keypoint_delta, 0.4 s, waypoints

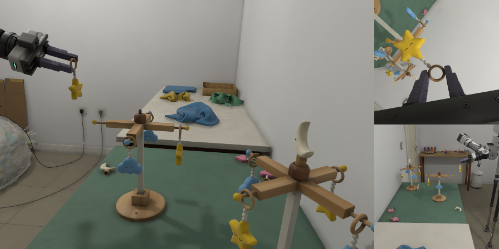R -300 62 676, 96 25 11, 6 -59 80, 31. Base. Camera 456, 1 30 95, 100 -5 0

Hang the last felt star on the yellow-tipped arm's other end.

R507589494501482526497518477 B500500500
